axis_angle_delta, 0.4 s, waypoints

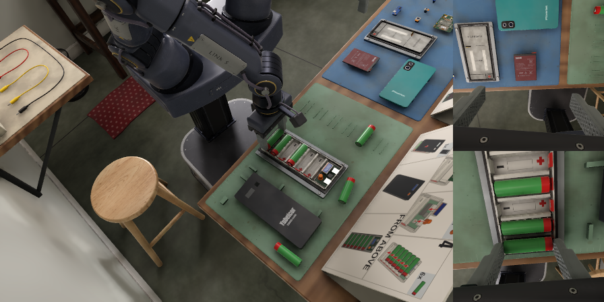R 412 -84 44, 0 -1 -100, 13 -99 1, 64. L 411 279 235, 0 0 -100, 0 -100 0, 110. Base. Camera 780 -364 742, -51 20 -84, 63 75 -20

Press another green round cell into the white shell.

right position: 0.0 0.0 -1.2; rotation: 0.42 -0.90 0.10 0.2; gripper: 5.3
left position: 0.0 0.0 0.0
base: 0.0 0.0 0.0
